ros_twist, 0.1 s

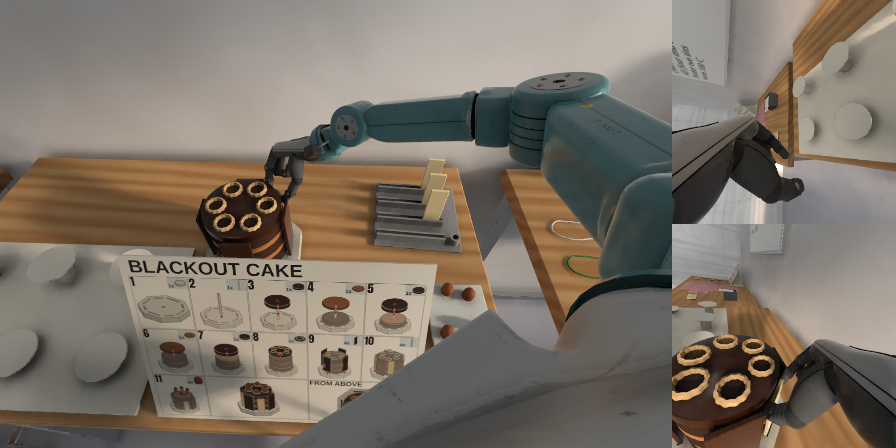R 564 -175 992, -11 49 -86, 97 23 1, 21, tips 15 21 124, 16 68 125, 7 45 62. L 472 410 1052, -14 48 -87, -97 -26 1, 21, tips 15 -22 124, 16 -72 126, 6 -43 74. Base. Head -31 52. Camera 97 -38 1484, 53 -31 -79, -51 -86 0

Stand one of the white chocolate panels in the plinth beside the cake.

right_twist: {linear: {x: 0.011, y: -0.001, z: -0.019}, angular: {x: 0.00, y: 0.00, z: 0.00}}
right_gripper: {position: 0.005}
right_thumb: {thumb_x: 0.000, thumb_y: 0.000, thumb_z: 0.000}
right_index: {index_x: 0.000, index_y: 0.000, index_z: 0.000}
right_middle: {middle_x: 0.000, middle_y: 0.000, middle_z: 0.000}
left_twist: {linear: {x: 0.000, y: 0.000, z: 0.000}, angular: {x: 0.00, y: 0.00, z: 0.00}}
left_gripper: {position: 0.021}
left_thumb: {thumb_x: 0.000, thumb_y: 0.000, thumb_z: 0.000}
left_index: {index_x: 0.000, index_y: 0.000, index_z: 0.000}
left_middle: {middle_x: 0.000, middle_y: 0.000, middle_z: 0.000}
cmd_vel: {linear: {x: 0.000, y: 0.000}, angular: {z: 0.00}}
head: {pan: 0.00, tilt: 0.00}
